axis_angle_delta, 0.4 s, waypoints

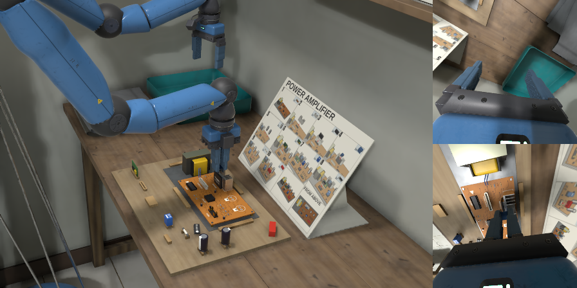R 572 -136 93, 0 -1 -100, 100 1 0, 14. L 680 188 276, 0 0 -100, -29 96 0, 94. Base. Camera -13 -1243 870, 40 77 -49, 90 -44 4

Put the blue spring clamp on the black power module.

right position: 0.0 0.0 -1.1; gripper: 0.0
left position: 0.0 0.0 0.0
base: 0.0 0.0 0.0
